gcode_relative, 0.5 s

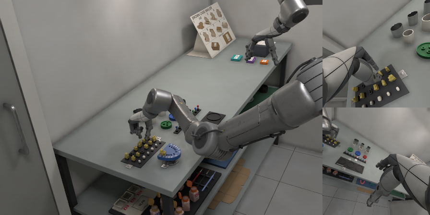R 515 -250 308, 0 0 -100, 100 0 0, 104, tips 9 -10 133, 25 112 135, 7 113 135, -11 113 131. L 810 162 41, 0 0 -100, -98 -21 0, 5, tips 16 -35 134, 17 -67 136, 6 -47 80, -11 -43 72. Base. Camera -137 938 843, 64 -60 -48, -72 -69 -8

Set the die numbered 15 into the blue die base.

T2 G91 G1 X0.8 Y-0.5 Z-9.5 A-0.2 B-0.3 C0.0 S6.1
